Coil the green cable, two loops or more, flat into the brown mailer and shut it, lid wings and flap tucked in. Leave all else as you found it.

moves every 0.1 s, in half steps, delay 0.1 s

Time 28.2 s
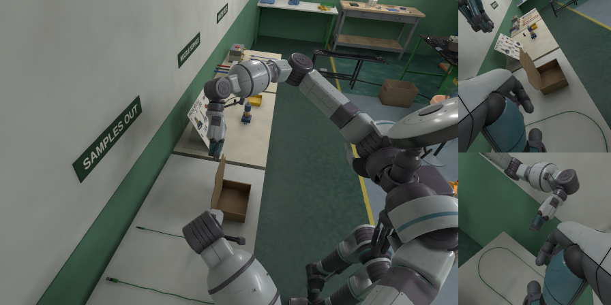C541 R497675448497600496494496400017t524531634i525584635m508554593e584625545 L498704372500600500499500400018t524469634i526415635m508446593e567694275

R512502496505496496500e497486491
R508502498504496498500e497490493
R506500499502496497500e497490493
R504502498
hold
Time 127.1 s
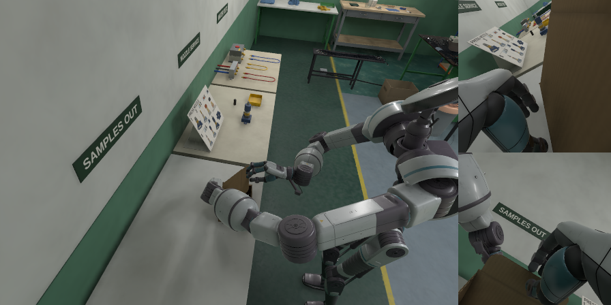C541 R539733475417555507445416503014t522542651i530575653m506578653e654750570 L497775480499598518504518402050t521478653i530407655m506407654e565689364

R492506502t499496501i500503501m500501501 L513514499
R494504501
Rt499488503i500508502
Rt500496501 L500500500
Rt500503501i500496500m500496500
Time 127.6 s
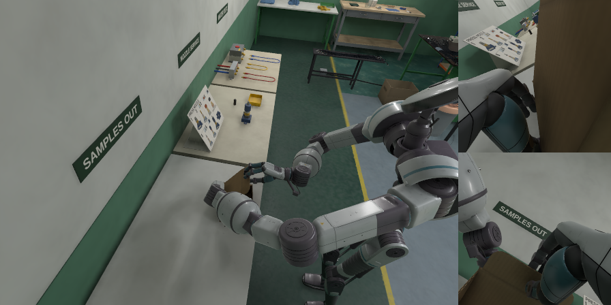C541 R536735475417555507445416504020t521538653i530578655m506579655e654750569 L500779479499598518504518402050t521478653i530407655m506407654e565691363

Rt500506500i500494500m500495500
Rt500506500i500494500m500495500
Rt500506500i500494500m500495500
Ri500494500m500495500
Rt500505500i500494500m500494500 Lt501499500
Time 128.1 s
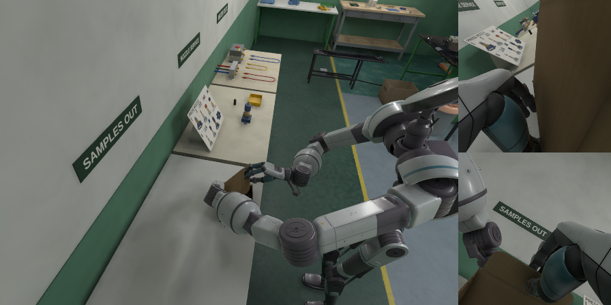C541 R536735475417555507445416504009t521543653i530572655m506573655e654750569 L500779479499598518504518402050t521478653i530407655m506407654e565691363

Rt500505500i500494500m500494500
Rt500502499i500497499m500497499
Rt501514495i500490496m500496497
Rt503527488i499483491m501493495
Rt505537482i499477488m501490494
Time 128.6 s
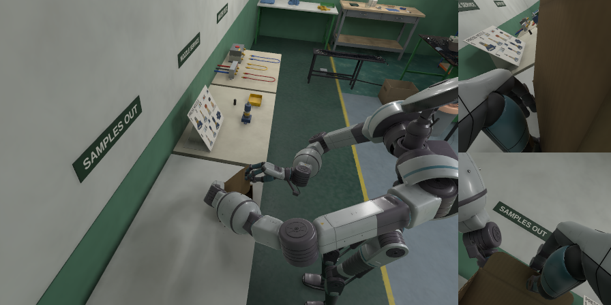C541 R536735475417555507445416504000t521547653i530566655m506567654e654750569 L500780479499598518504518402050t521477653i530407655m506407654e565691363

Rt505535484
Rt505533484m500489495
hold
hold
R497504501500500507500
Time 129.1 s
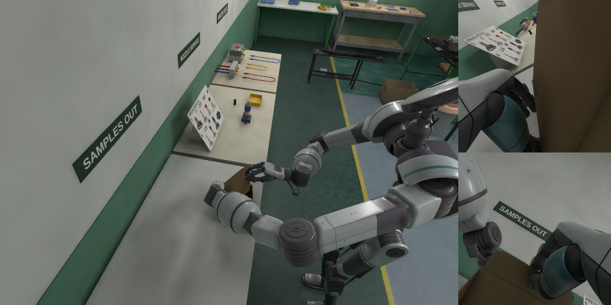C541 R536735475417555507445416504000t521549652i529566654m505567654e654750569 L500779479499598518504518402050t522477653i530407655m506407654e565691363

R496508499500500517500
R497512501501500527500
R502514501502500536500e526518494
R504518501503500538500e522516493 Lt500501500
R504518501503500541500e515516489
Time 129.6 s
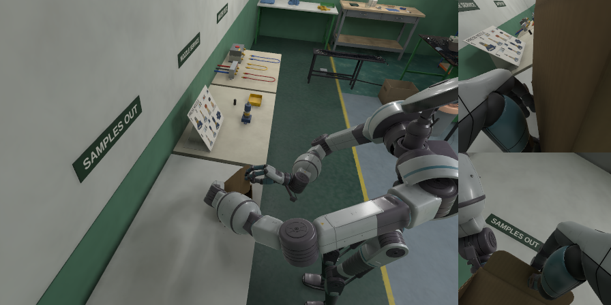C541 R536736475407536507464407502000t521550652i529567654m505568654e658753568 L500779479499598518504518402049t521477653i530407655m506407654e566691363

R506522499503500541500e509514487
R506526499503500538500e501512484 Lt501500500
R508532498501500530500e499510484
R508536498501500523500t505531485i500475488m502487493
R503540499501500513500
